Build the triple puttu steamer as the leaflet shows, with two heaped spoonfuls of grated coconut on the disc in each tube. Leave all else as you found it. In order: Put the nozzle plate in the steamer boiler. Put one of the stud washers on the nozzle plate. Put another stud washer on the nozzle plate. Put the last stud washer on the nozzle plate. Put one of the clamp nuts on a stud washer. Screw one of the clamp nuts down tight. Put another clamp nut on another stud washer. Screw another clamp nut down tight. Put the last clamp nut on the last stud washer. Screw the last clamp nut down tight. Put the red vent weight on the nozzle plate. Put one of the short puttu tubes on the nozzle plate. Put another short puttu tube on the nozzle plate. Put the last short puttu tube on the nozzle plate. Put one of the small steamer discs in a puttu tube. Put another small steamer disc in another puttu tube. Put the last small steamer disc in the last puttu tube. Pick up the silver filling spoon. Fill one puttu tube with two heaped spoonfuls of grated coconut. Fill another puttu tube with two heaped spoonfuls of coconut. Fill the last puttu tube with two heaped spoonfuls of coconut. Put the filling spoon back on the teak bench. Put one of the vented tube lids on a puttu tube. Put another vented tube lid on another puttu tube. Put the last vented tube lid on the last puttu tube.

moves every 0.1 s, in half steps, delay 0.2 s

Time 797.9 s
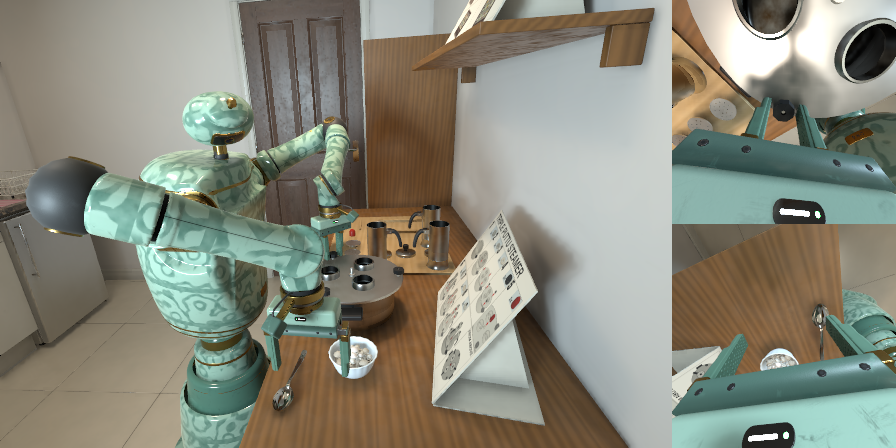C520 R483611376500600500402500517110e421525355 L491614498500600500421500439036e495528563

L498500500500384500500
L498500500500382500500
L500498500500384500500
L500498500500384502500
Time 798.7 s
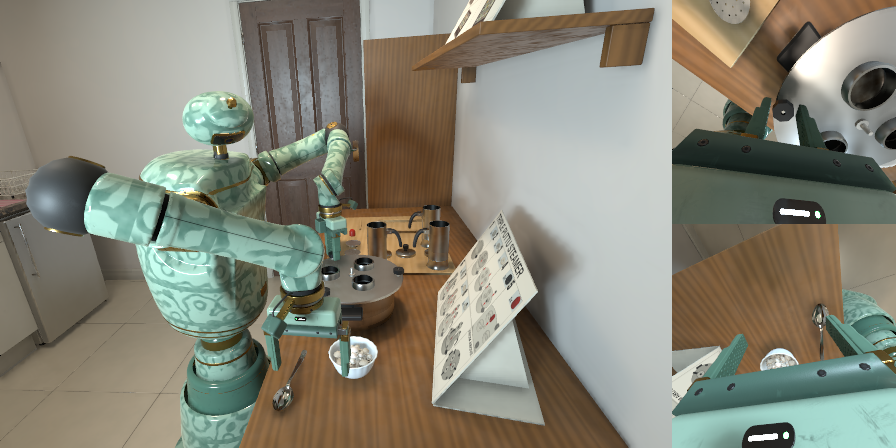C520 R483611376500600500401500517110e421525355 L491614498500600499571500430036e497534565

L500500502500382502500
L498498500500382502500e502510502
L498498500500382500500
L498498500502384500500
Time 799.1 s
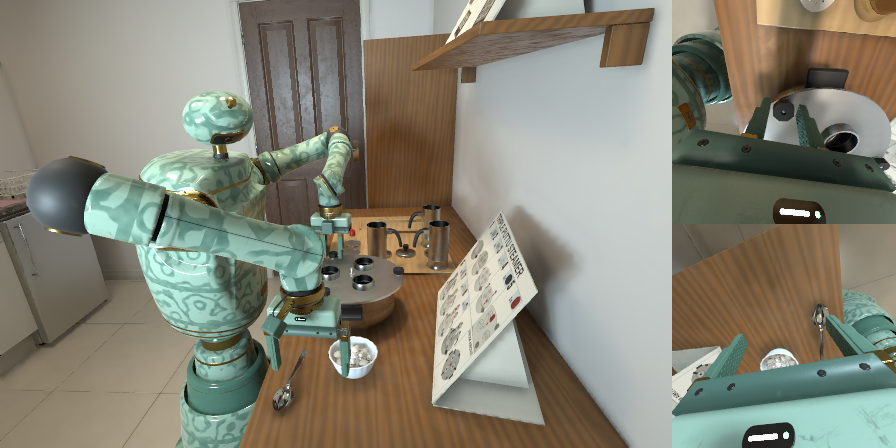C520 R483611376500600500402500517110e421525355 L491614498499600499600500498036e498537567

L500500500502384500500
L500500500500384500500
L500500500500384500500
L498500500500382500500
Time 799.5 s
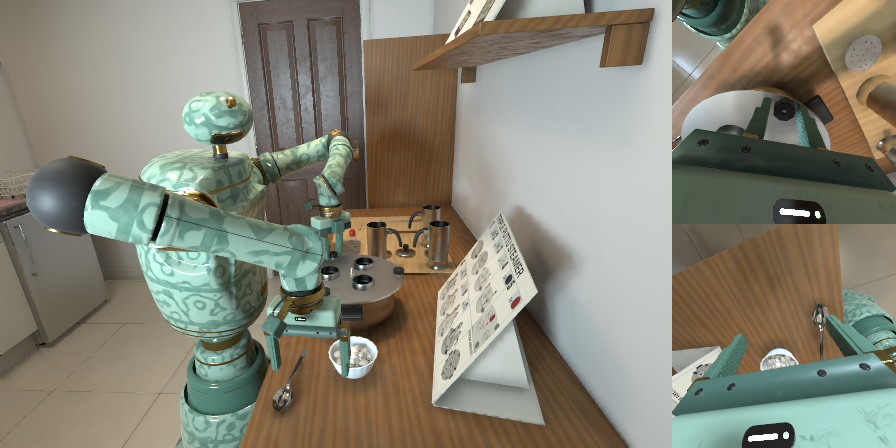C520 R483611376500600500401500517110e421525355 L492614498500600500567500574036e499541568

L500500500500382500500
L500500500500384502500
L500498500500384502500
L498498500502384500500
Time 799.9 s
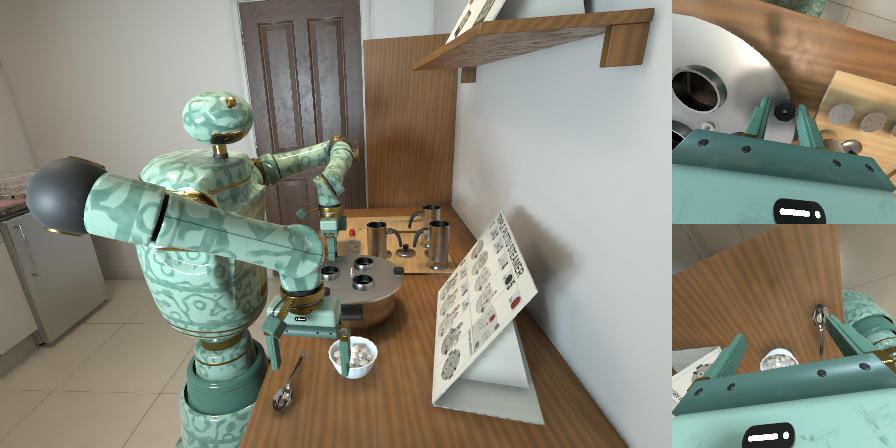C520 R483611376500600500402500517110e421525355 L492614498500600499476501597036e499547569

L498500500502384500500
L498500500500384500500
L500500502500384500500
L500500502500392502500e500520500
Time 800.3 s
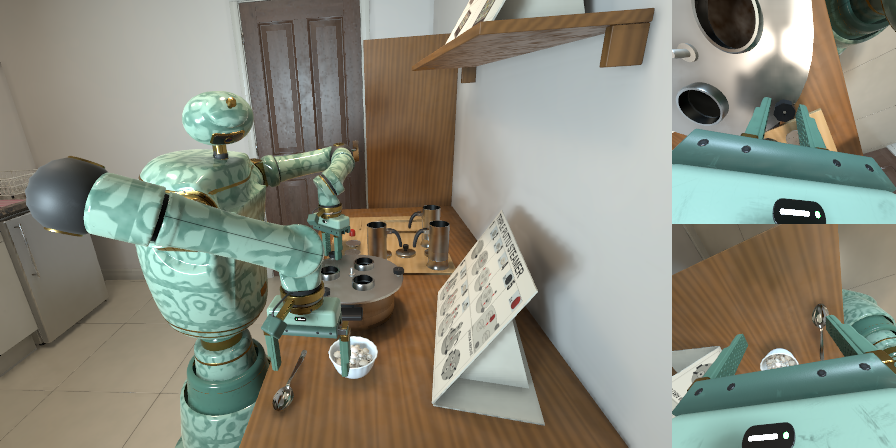C520 R483611376500600500402500517110e421525355 L491614498500600499411500545036e500553570

L498500500500430502500
hold
hold
hold
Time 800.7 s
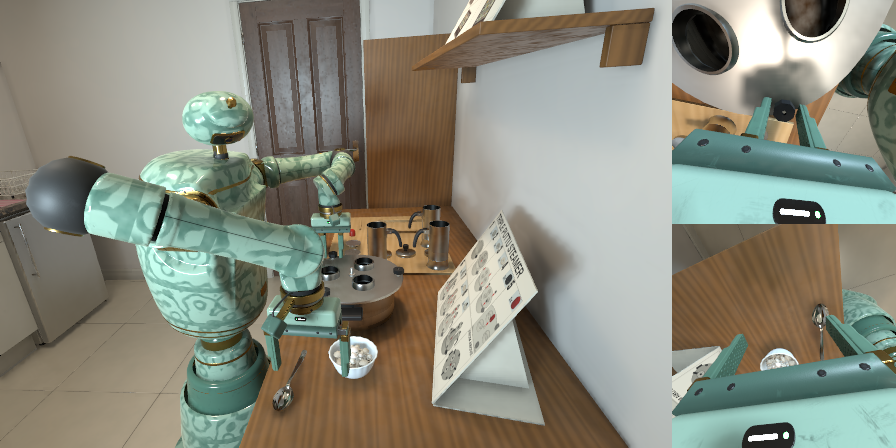C520 R483611376500600500402500517110e421525355 L491614498500600499400500505036e500556570

L500498500500500500464
hold
hold
hold
L500500500500526498500
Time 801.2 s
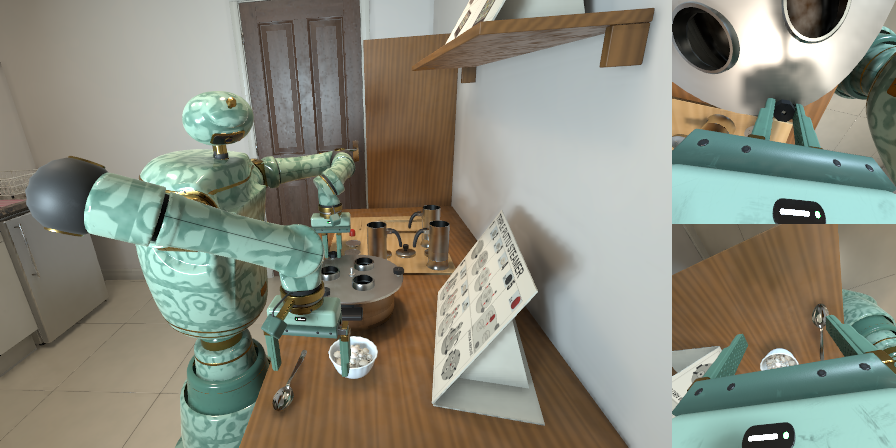C520 R483611376500600500401500517110e421525355 L491614498500600499400500505026e500556570

L500500500500572498500
L500500500500604498500
L500500500500614498500
L500500500498618498500
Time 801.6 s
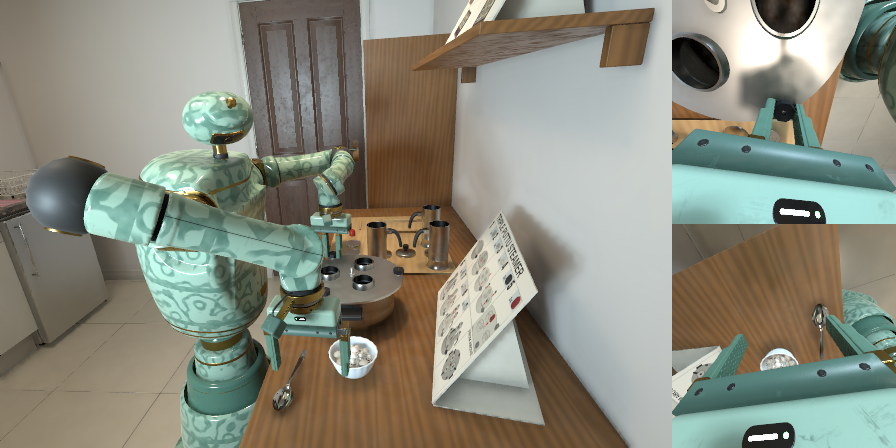C520 R482611376500600500401500517110e421525355 L491614498499600500418499557026e500553569

L500500500498618498500
L500500500498618498500
L502500500498616498500
L502500500496618498500
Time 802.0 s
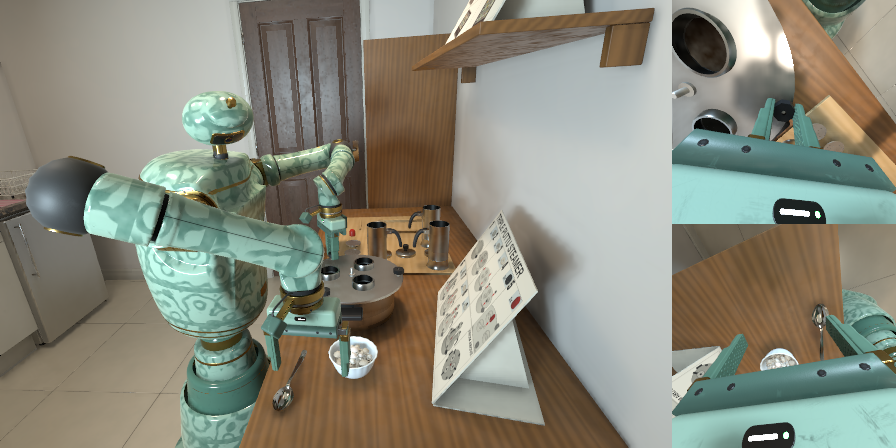C520 R482611376500600500401500517110e421525355 L491614498499600501489499599026e499547568

L502500498496618500500
L500500498496618500500
L500500498496616500500
L500500498496616500500
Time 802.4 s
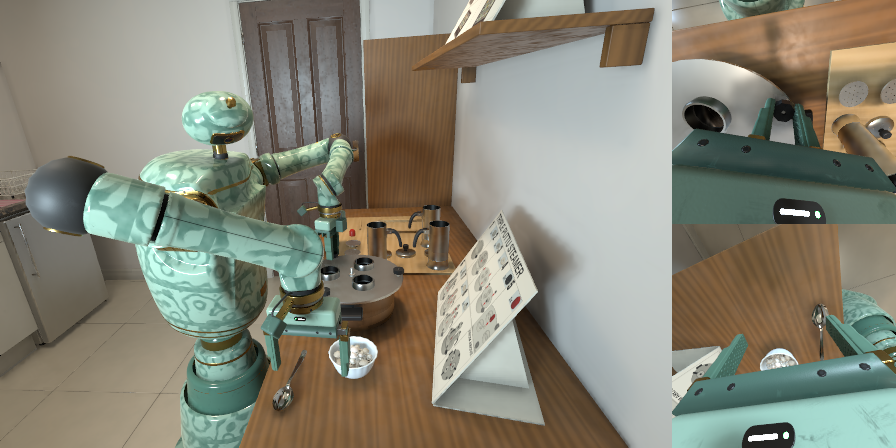C520 R482611376500600500401500517110e421525355 L491614498500600501569499572026e499542567

L500500498498616500500
L500500498498616502500
L500500498498618502500e494476494
L500500498498618502500
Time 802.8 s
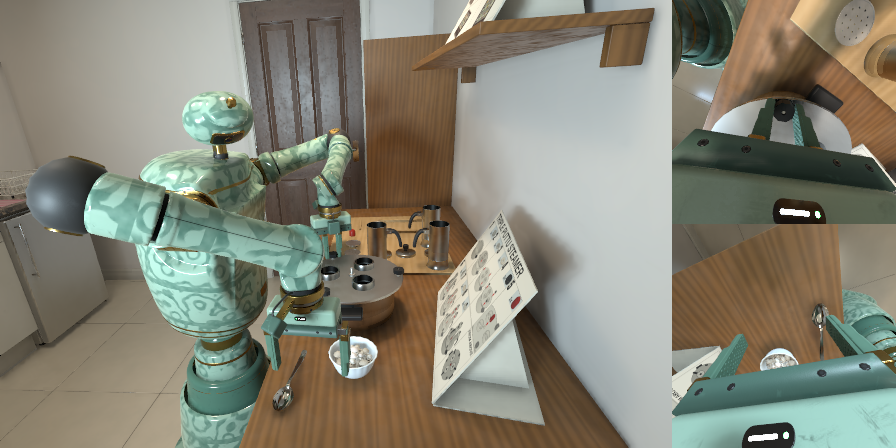C520 R482611376500600500401500517110e421525355 L491614498500600500600500495026e498538566

L498500498498616502500
L498500498498618502500
L498500498498620502500
L498500498498618500500
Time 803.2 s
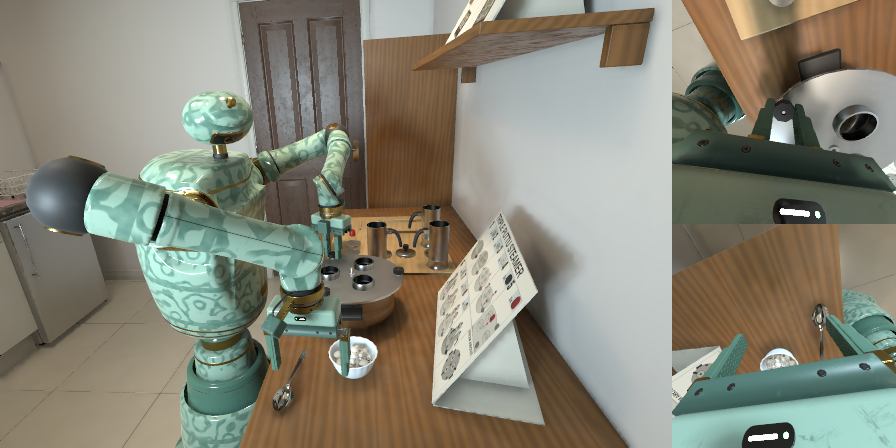C520 R483611376500600500402500517110e421525355 L492614498500600500570500428026e497533565

L498500498498618500500
L498500500498618502500
L498502500498616500500
L498502500498616500500
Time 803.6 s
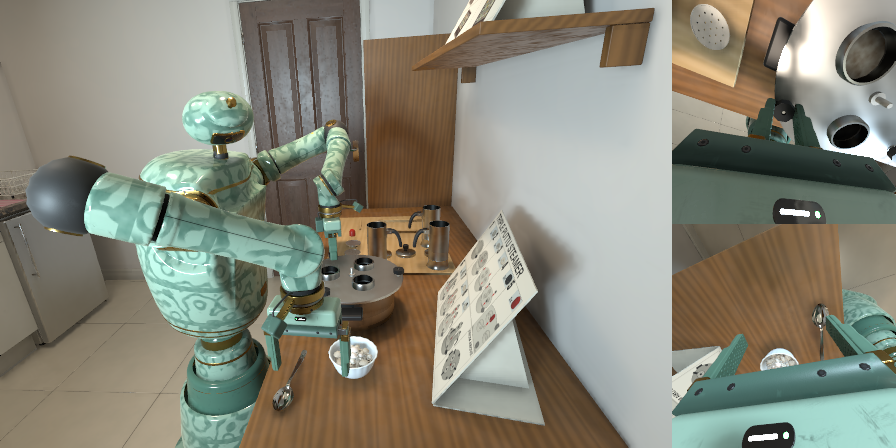C520 R483611376500600500402500517110e421525355 L492614498500600500489500401026e496531564

L498502500498618502500
L498502500500590502510
L498502500500546502500
hold
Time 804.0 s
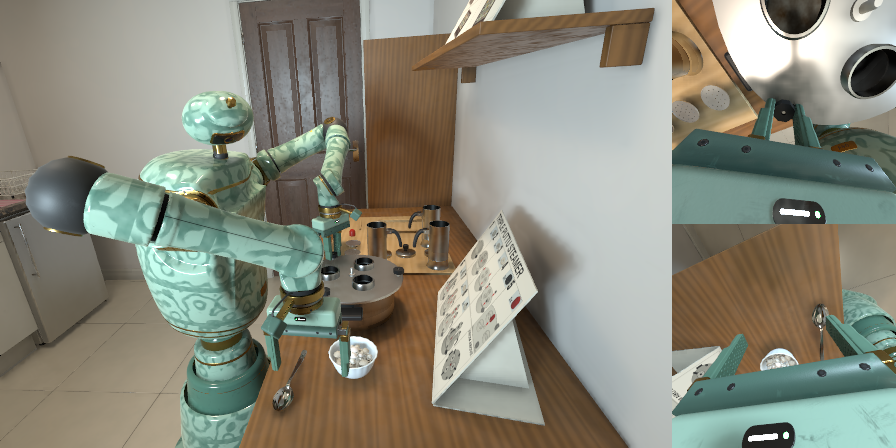C520 R482611376500600500402500517110e421525355 L491615498500600500420500440036e496529563

hold
hold
hold
L500498500500452500500
L500498502500404500500
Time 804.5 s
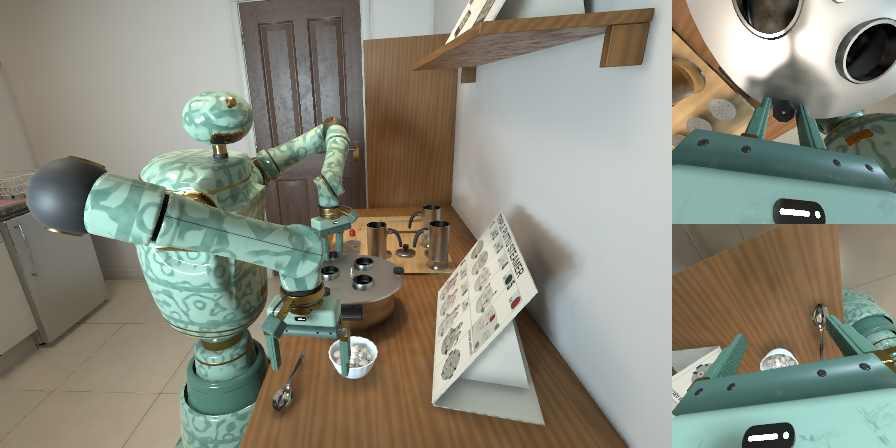C520 R483611376500600500401500517110e421525355 L491615498500600500419500442036e496529563

L498498502500384500500
L498500500500382500500e502506504
L500500500500382500500
L500500500502384500500
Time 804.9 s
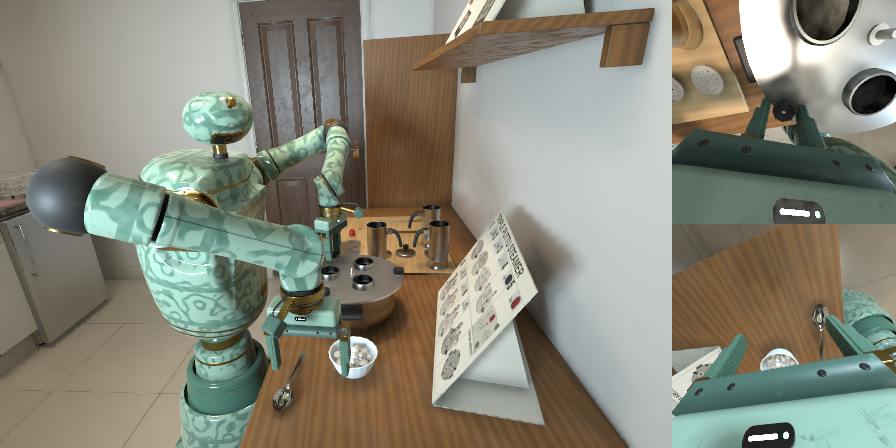C520 R483611376500600500402500517110e421525355 L491615498500600500472499404036e496531564

L498498500500384500500
L498498500500382500500
L500500502500380500500
L500500500500382500500
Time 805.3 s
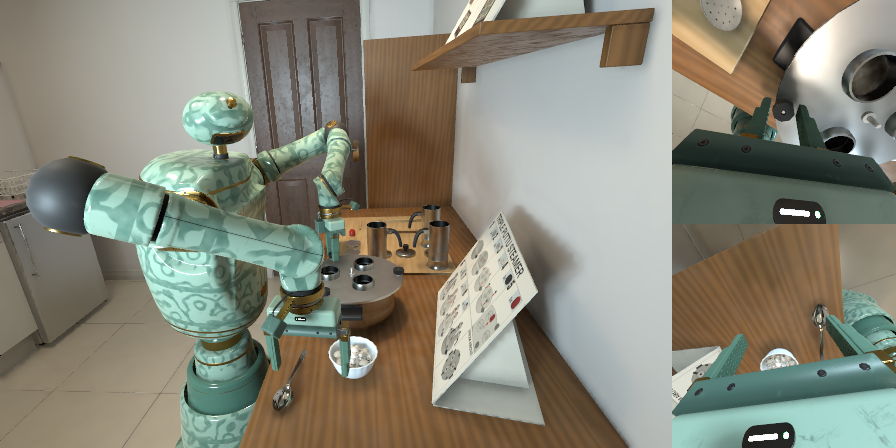C520 R483611376500600500402500517110e421525355 L491614498500600500563500422036e497533565

L500500500500384500500
L498500500500382500500
L500500502500382500500
L498498500500384502500
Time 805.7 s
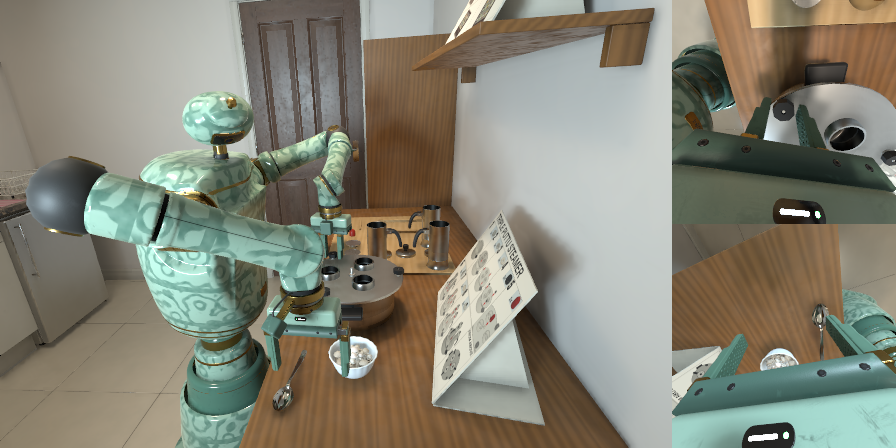C520 R483611376500600500402500517110e421525355 L492615498500600500599500487036e498537566

L500498500500384500500
L498500500502382500500e504514502
L498500500500384500500
L498500500500382500500
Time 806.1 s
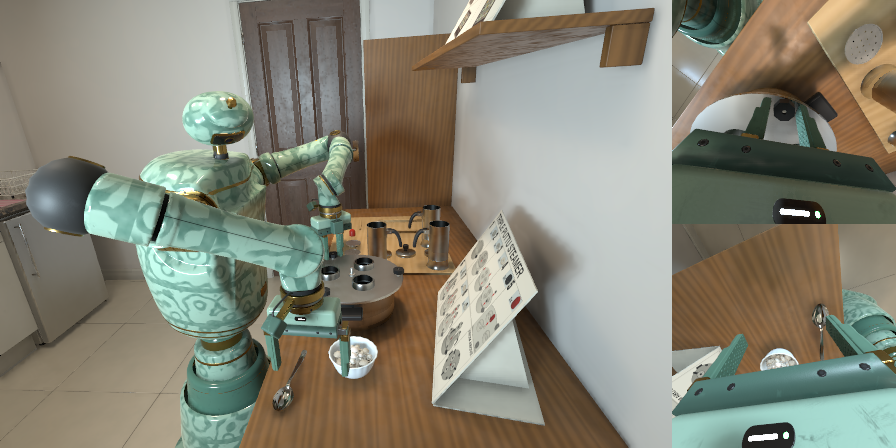C520 R483611376500600500402500517110e421525355 L492615498500600500574500567036e499542568

L500500500500382500500
L500500500500382502500
L500498500500382502500
L500498500502384500500
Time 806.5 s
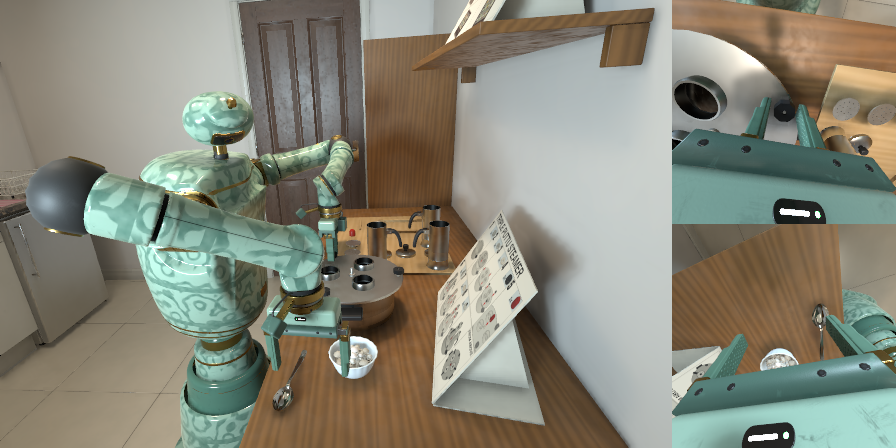C520 R483611376500600500402500517110e421525355 L491615498500600499486501599036e499547569

L498500500502384500500
L498500500500382500500
L500500502500382500500e500524502
L500500502500390502500
